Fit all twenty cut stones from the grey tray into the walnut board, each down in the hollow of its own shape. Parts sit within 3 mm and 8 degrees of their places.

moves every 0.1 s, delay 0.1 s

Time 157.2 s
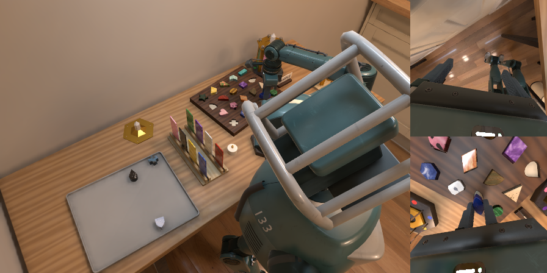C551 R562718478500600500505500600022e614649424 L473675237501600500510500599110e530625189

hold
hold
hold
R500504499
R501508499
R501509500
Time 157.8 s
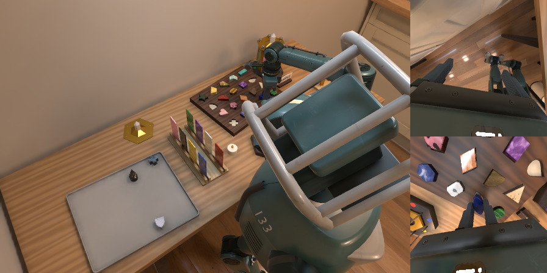C551 R562720477500600500505500600022e614650425 L473675237501600500510500599110e530625189

R500509500
R499507500
R500506500500500500510
R500503500500500500507
hold
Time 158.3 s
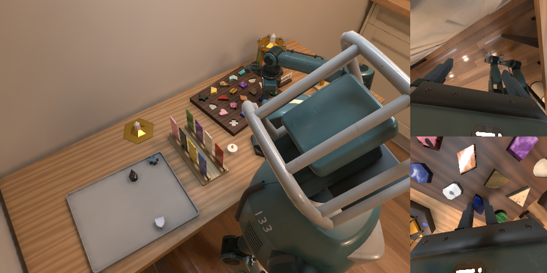C551 R562724477500600500505500600027e613651425 L473675237501600500510500599110e530625189

R500500500
R500499500
R500491500
R499480499500499500500
R494466496500495500500e502492498
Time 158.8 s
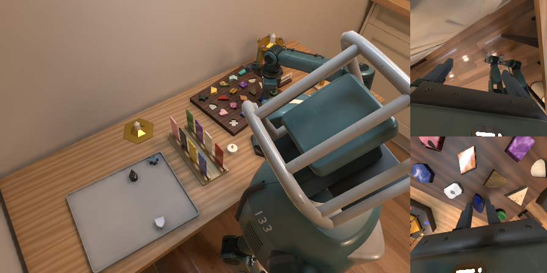C551 R562721477500600500505500600029e613650425 L473675237501600500510500599110e530625189

R487456492500491500508e501489500
R475454486500486500500e497487505
R463457480500483500500e492490512
R455465474500482500500e487492517
R452473470500482500500e482495521 Le500499500
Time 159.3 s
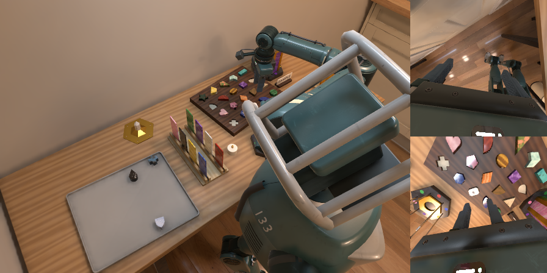C551 R549698470500600500482500598037e612644427 L473675237501600500510500599110e530625189

R451478467500482500500e476497524
R450483464499482500500e471498527
R451487462499482500500e467499528
R451490460500482500500e461500529
R453492458500482500500
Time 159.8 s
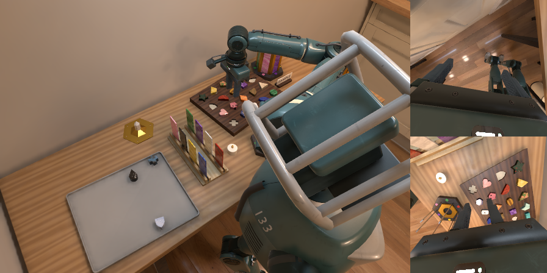C551 R522688450501600500449500586037e598643440 L473675237501600500510500599110e530625189

R455494456500482501500
R457497454500482501500
R458498452499482500500
R460499450499482500500
R462500449500482500500
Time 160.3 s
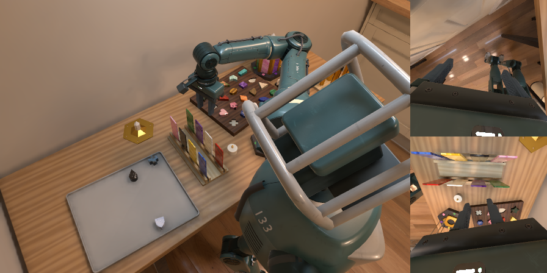C551 R498686424501600500423500564037e570642453 L473675237501600500510500599110e530624189

R465502448500482501500
R467503446499482501500e431503497
R469505445499482500500e430501489
R471506444500482500500e431502482
R473509443500482501500e435503476
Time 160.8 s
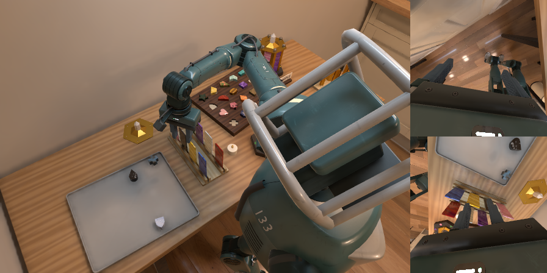C551 R481688394501600500406500534037e532644452 L473675237501600500510500599110e530624189

R476512443499482501500
R479517443499482500500
R481522443500482500500
R483529445500482500500
R486535451499482500500
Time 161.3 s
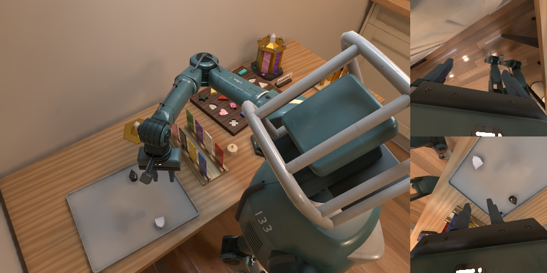C551 R469697362500600501400500500037e499648434 L473675237501600500510500599110e530625189

R490544459499482501500
R493548469500483501500e484521473
R496543482500486501500
R498533493499490500500
R499518499499495500500
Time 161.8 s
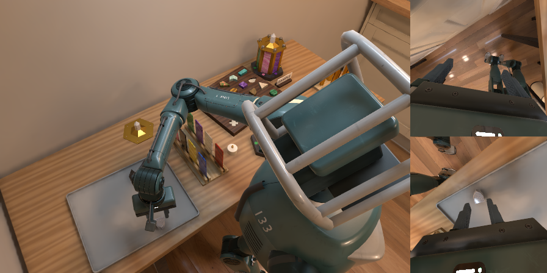C551 R466719345500600501404500471037e487659417 L473675237501600500510500599110e530624189

R499506501
hold
hold
R501505500
R501510501
R501510501
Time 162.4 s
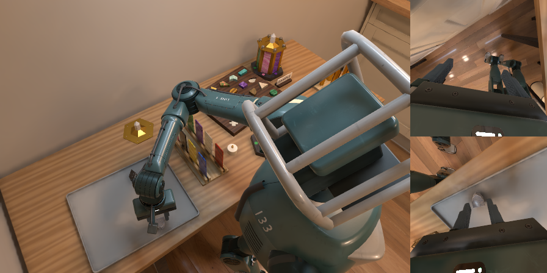C551 R466723345500600500405500468037e487662417 L473675237501600500510500599110e530625189

R500508501500500500463
R500505500
hold
hold
R500499500
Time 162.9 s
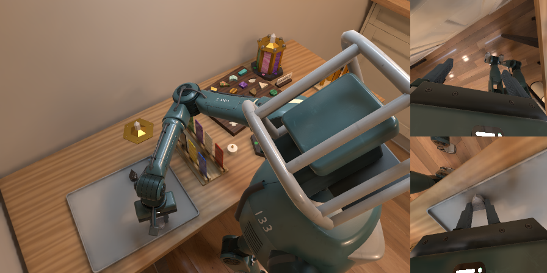C551 R466727345500600500405500468027e488663417 L473675237501600500510500599110e530625189

R500491500
R500480501500501500500
R502467504500507500500
R503457509500515500500
R507452520500523500500
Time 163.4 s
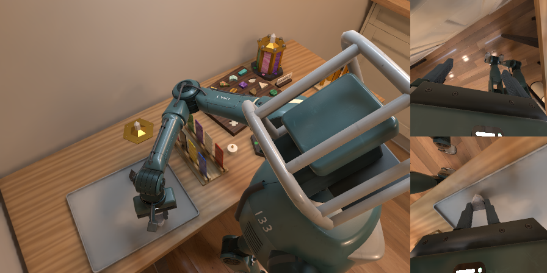C551 R466718346500600500404500472027e488660418 L473675237501600500510500599110e530625189

R512453530500527500500e516475526
R515459540500529500500
R518466547500530499500
R520475551500530499500
R520481554500530499500
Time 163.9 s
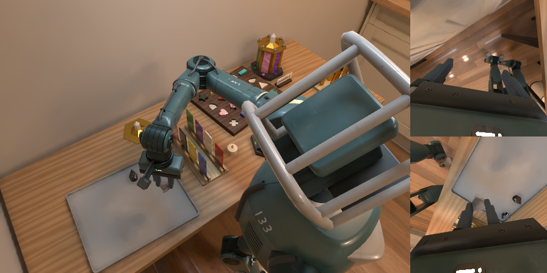C551 R472695364499600500403500522027e499649434 L473675237501600500510500599110e530625189

R521486556500529499500
R521490557500529499500
R522493558501530500500
R522495556501530500500
R521497557500530500500
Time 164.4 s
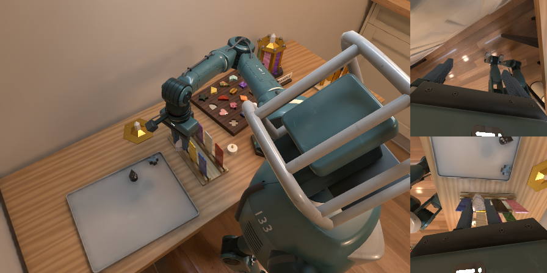C551 R483687394500600500429500571027e530645452 L473675237501600500510500599110e530625189

R521499557500529500500
R521501557500529499500
R521503558500530499500
R521505557500530500500
R521508556501529500500e539499491 Le500499500
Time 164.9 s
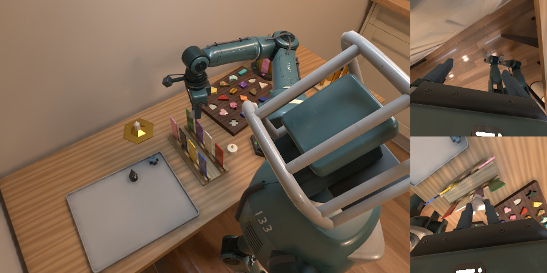C551 R494687426500600499479501598027e563643454 L473675237501600500510500599110e530625189

R521513555501529500500e531501491
R519519554500529500500
R518527551500529500500
R517534546501530500500
R513542536501530500500
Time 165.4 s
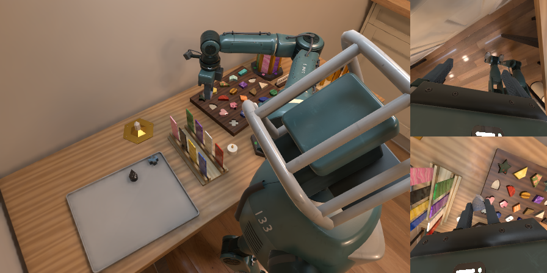C551 R504696456500600499535501594027e580641450 L473675237501600500510500599110e530624189

R508547525500528500500
R504542513500522500500
R501531505501515500500e496503502
R500516501501508500500
hold
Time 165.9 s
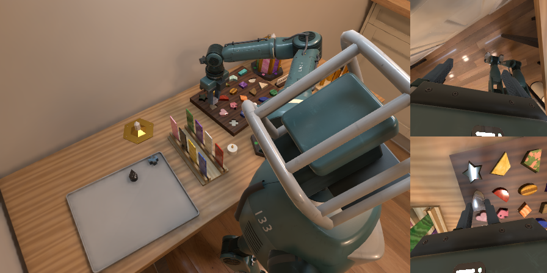C551 R509718469500600500573500569027e579641450 L473675237501600500510500599110e530625189

hold
hold
R500504499
R500508499499499500500
R500509500
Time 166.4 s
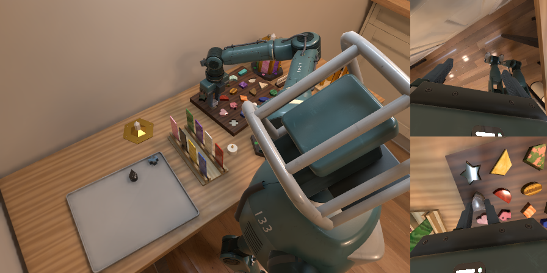C551 R509720468500600500574500567027e578641451 L473675237501600500510500599110e530625189

R500509500
R500507500
R500505500501500500510
R500503500500500500507
hold
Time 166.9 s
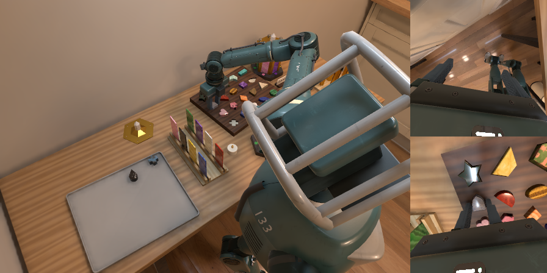C551 R509724468501600500574500568036e577641451 L473675237501600500510500599110e530625189

hold
R499498500
R499491500
R500480499
R499466497
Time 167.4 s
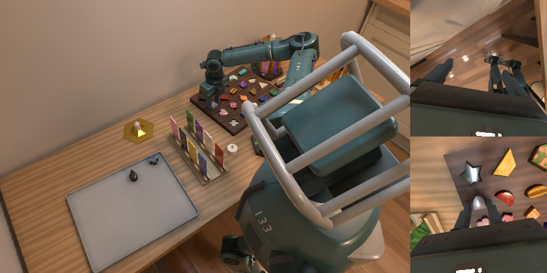C551 R509721468500600500574500568034e577641451 L473675237501600500510500599110e530625189

R495455494500501500507
R490452488500502500500e501503500
R484453481500502500500
R477459474500502500500
R472466468500502500500
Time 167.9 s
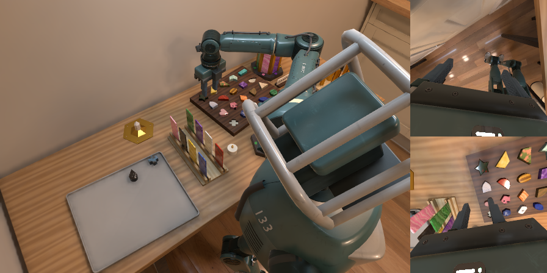C551 R503697462500600500575500566041e579641450 L473675237501600500510500599110e530624189

R468475463500502500500
R466482461500502500500
R464489459500502500500
R463494458499502500500
R463498458499502500500
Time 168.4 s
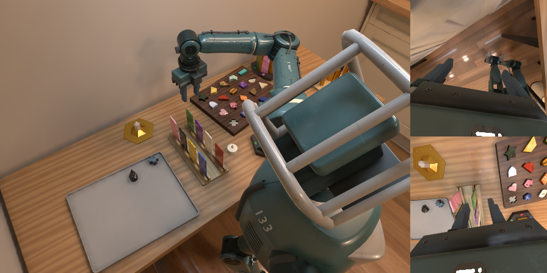C551 R485686440500600500578500563041e561643455 L473675237501600500510500599110e530624189

R463500458500502500500
R463503458500502500500
R464506459500503500500
R465514461e454503490
R468524465499502500500
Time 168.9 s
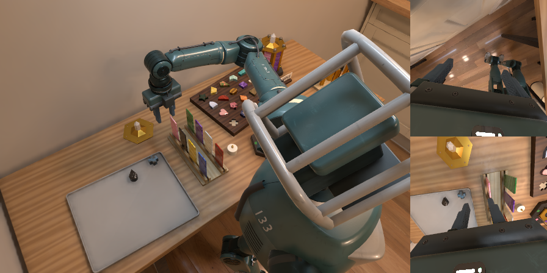C551 R466688417500600501581499559041e533645453 L473675237501600500510500599110e530624189

R474535471499502501500
R480546478500502501500
R487551486500502501500
R492551491500502500500
R496544495
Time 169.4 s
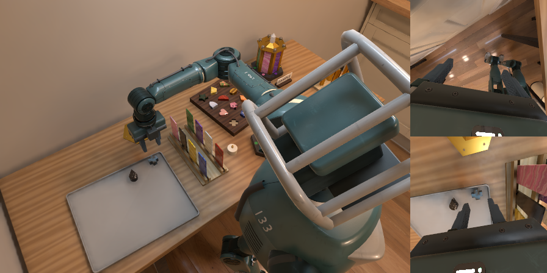C551 R455711404500600500583500556041e517652447 L473675237501600500510500599110e530624189

R498533499500501501500
R500517500
R500505500
hold
hold
R500505501
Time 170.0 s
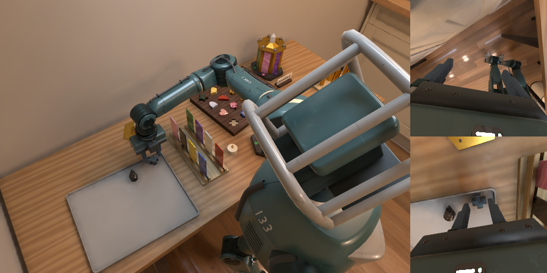C551 R454723403500600500584500555041e516658445 L473675237501600500510500599110e530624189

R500509502e501499501
R500510501
R500508500
hold
hold
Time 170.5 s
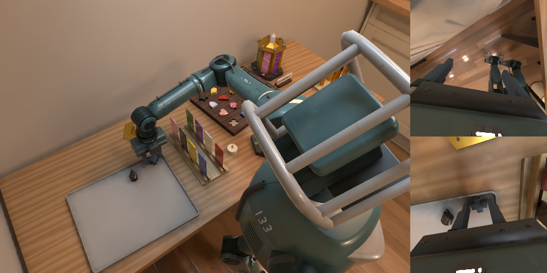C551 R454727403500600500584500555041e515658445 L473675237501600500510500599110e530624189

R500500500500501500460
hold
hold
hold
R500498500
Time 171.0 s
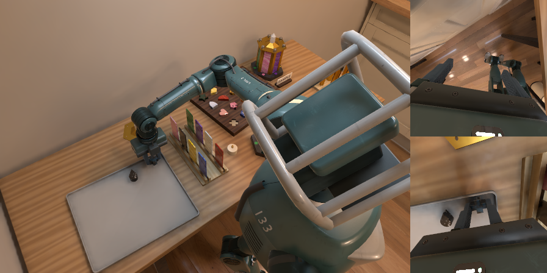C551 R454727403500600500584500554033e516658445 L473675237501600500510500599110e530624189

R500490500
R500479500
R502466501500502500500
R505455503500504500500
R510450505499506500500
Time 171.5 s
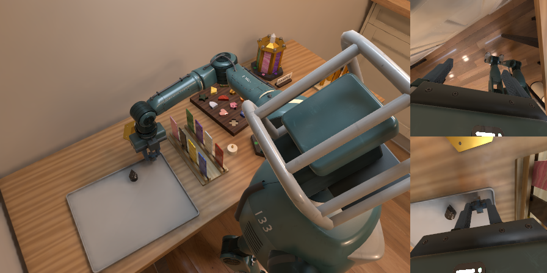C551 R454718403500600500585500553032e516655446 L473675237501600500510500599110e530624189

R515449508499507499500
R523454513500508499500
R531460517500508500500
R539470521500508500500
R544479524500508499500
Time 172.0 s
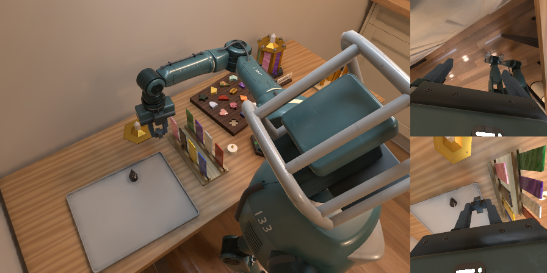C551 R464692409499600500591501541032e527647451 L473675237501600500510500599110e530624189

R547489526500508499500
R548496527500508499500
R548500527500508499500
R548502527500508500500
R549505527500508500500e563496488
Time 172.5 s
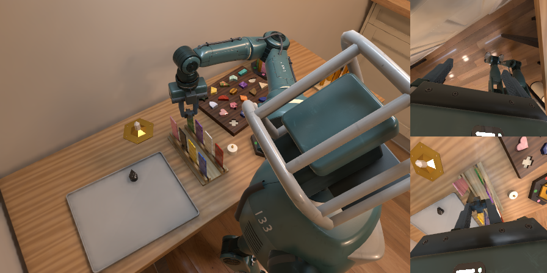C551 R489686424500600500596500527032e557643455 L473675237501600500510500599110e530624189

R548509526500508499500e560499483
R546514526500508499500e558498478
R544519525500508500500e553496474
R541526523500509500500e543498474
R536534520500508500500
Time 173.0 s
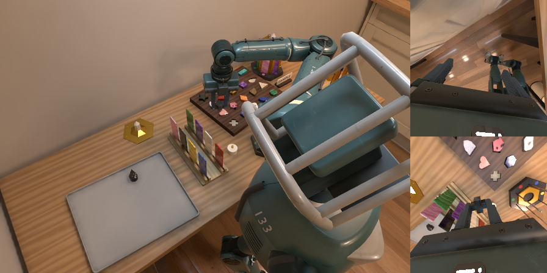C551 R515692439500600500599500512032e590641445 L473675237501600500510500599110e530625189

R527542516500508499500
R519546512501508499500
R510540507501506500500e503500498
R504531502500504501500e499504501
R501516500500502500500
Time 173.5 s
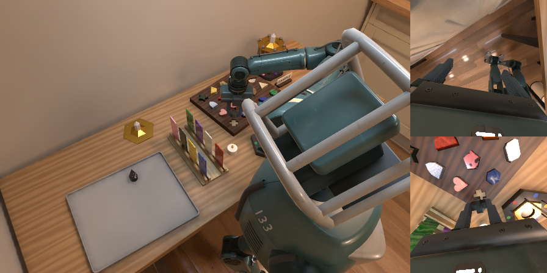C551 R528714447500600500600500497032e601640438 L473675237501600500510500599110e530624189

R500505500
R500500500
hold
hold
hold
R500504500
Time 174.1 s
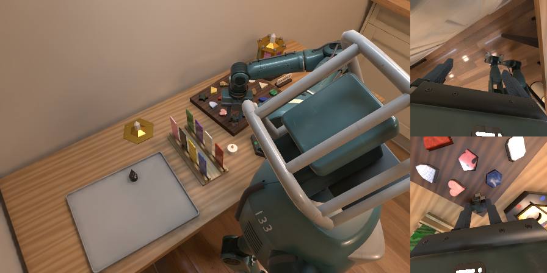C551 R529719447500600500600500495032e600640439 L473675237501600500510500599110e530624189

R500508500
R500510500500501500500
R500509500
R500507500
R500505500500500500510
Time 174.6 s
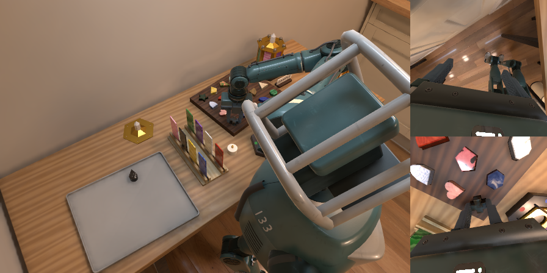C551 R529723447500600500600500495032e599640440 L473675237501600500510500599110e530624189

R500503500500500500507
hold
hold
hold
hold
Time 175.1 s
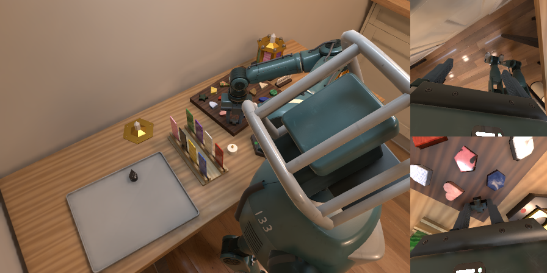C551 R529724447500600500600500495040e598640440 L473675237501600500510500599110e530624189

R500499500
R500492500
R499482500
R497469498e506501495
R494458495500499500496e507501495
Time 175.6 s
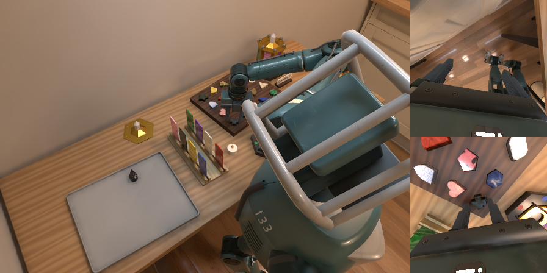C551 R528718447500600500600500495039e599640439 L473675237501600500510500599110e530624189

R486453490e498501502
R477453484500499500500e484504512
R467458478
R460466474499499500500
R455476470499498499500
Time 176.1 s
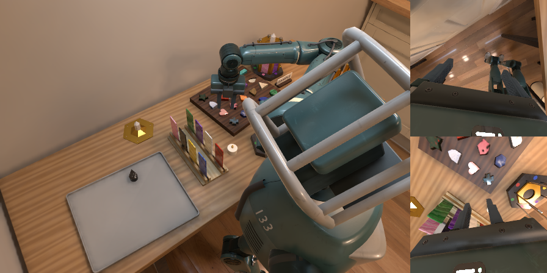C551 R516694439500600500600500496035e594641443 L473675237501600500510500599110e530624189

R452482468
R450488467500499500500e433506521
R450492467
R451496467500499501500
R450498467
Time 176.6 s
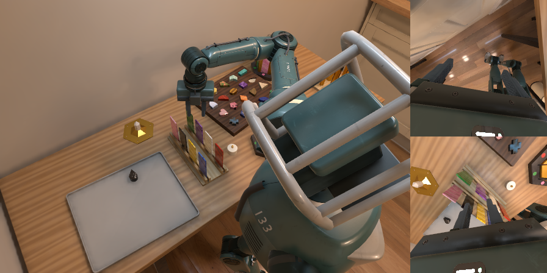C551 R490686421500600500600500498035e560643455 L473675237501600500510500599110e530625189

R449501466500499500500
R450502467500498500500
R451506467e442502484
R451511467499499501500e447501480
R453517469
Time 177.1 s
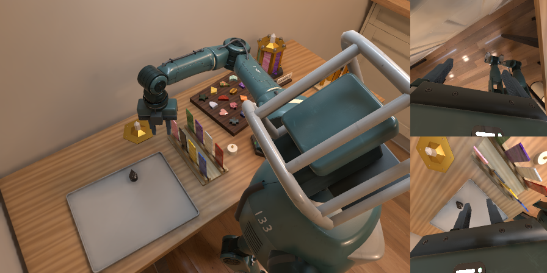C551 R463688401501600500600499501035e523646450 L473675237501600500510500599110e530624189

R455525471500499501500
R460534474500498501500
R466543478
R475550485500499501500
R484551491500499501500
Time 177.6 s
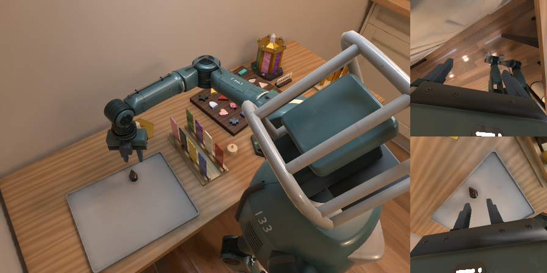C551 R442706386501600500600499502035e501652436 L473675237501600500510500599110e530624189

R492543496500498501500
R497531499e498509496
R499516501
hold
hold
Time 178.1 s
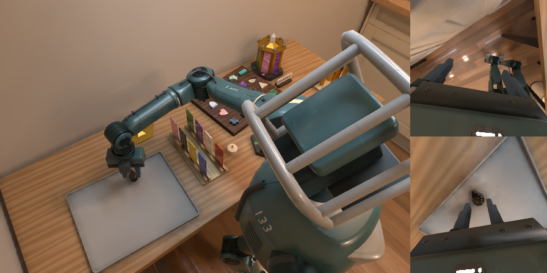C551 R439723384500600500600500504035e498659431 L473675237501600500510500599110e530624189

R500500500
R500501500
R500505500
R500509501
R500510501
R500509500500501500464
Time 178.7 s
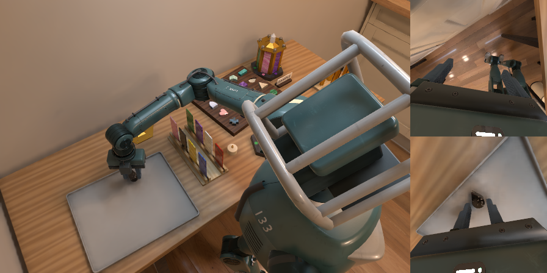C551 R439725385500600500600500504035e498660431 L473675237501600500510500599110e530624189

hold
R500502500500500500500
hold
R500499500
R500490500
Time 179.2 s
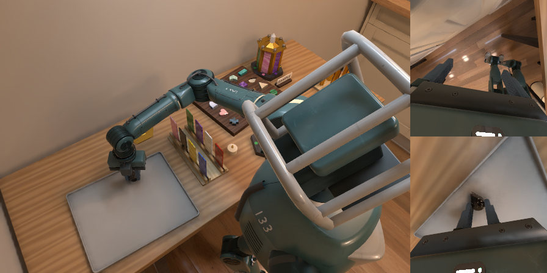C551 R439727385500600500600500503027e498661431 L473675237501600500510500599110e530624189

R501479501
R503465503500503500500
R507455508500506500500
R516451516500508500500
R524452525500510499500e523477522
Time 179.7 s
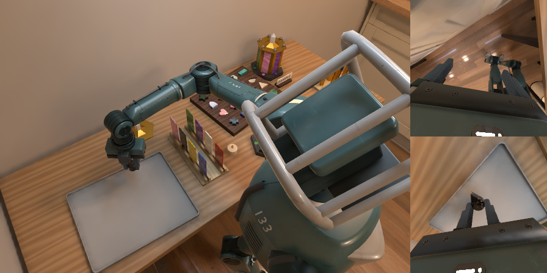C551 R441710387499600500600501497027e500656434 L473675237501600500510500599110e530624189

R531458533500511499500
R537466538500511499500
R541474542500511499500
R541481544500511500500
R542486545500511500500
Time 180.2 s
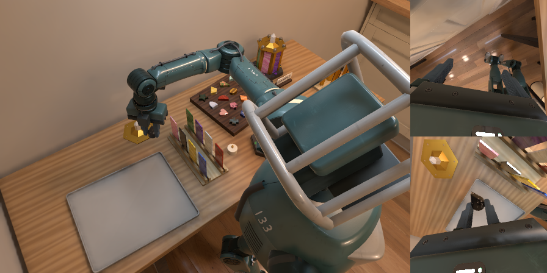C551 R459691407499600500597500477027e519647448 L473675237501600500510500599110e530625189

R543490545500511499500
R543493545500511499500
R543496546500511499500
R543498546500511499500
R543499545500511500500
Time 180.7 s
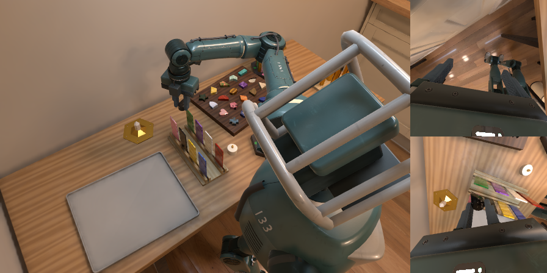C551 R483686433500600500590500457027e551644455 L473675237501600500510500599110e530625189

R544500546500511500500e552497492
R543501545501511500500
R543502546501511500500
R544503547500511499500
R543504546500511499500
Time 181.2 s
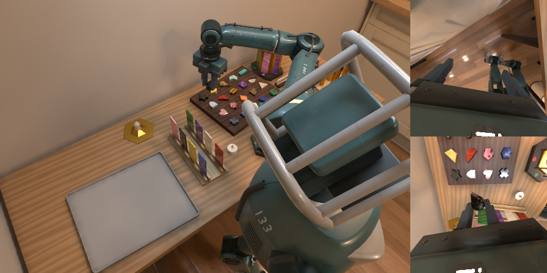C551 R506687459499600500579500439027e579642451 L473675237501600500510500599110e530625189

R543506546500511500500e526500487
R542508546501511500500e522502488
R542510545501511500500e517501490
R542514544500511499500e511500493
R541517545500511500500e505501497
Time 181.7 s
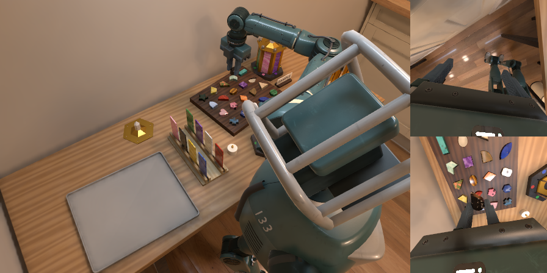C551 R529691484500600500565500424027e592641444 L473675237501600500510500599110e530625189

R539523543501511500500
R537530540501511500500
R531538534500510500500
R523544526500510500500
R512540515501508499500
